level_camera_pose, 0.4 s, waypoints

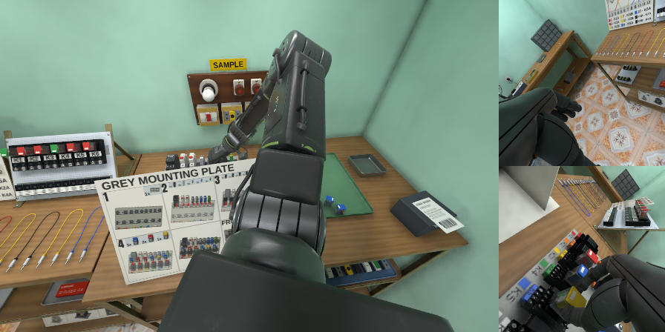R -119 523 539, -3 99 10, -99 -2 -13, 8, tips 19 25 105, 18 53 106, 6 38 52, -8 36 47, -18 35 43. L -506 245 -214, 0 100 0, 97 0 -26, 81, tips 13 10 103, 18 -89 104, 3 -90 105, -11 -90 102, -24 -88 86. Base. Head -75 43. Camera 1406, 0 68 73, 100 0 0
R470631385497599510401498487008t500500500i500500500m500500500r500500500l500500500 L374561196500600500597500474081t500500500i500500500m500500500r500500500l500500500 B500500500 E500500

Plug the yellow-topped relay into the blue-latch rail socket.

R470632385496599511401498484000t502521492i498479491m500499501l501499501
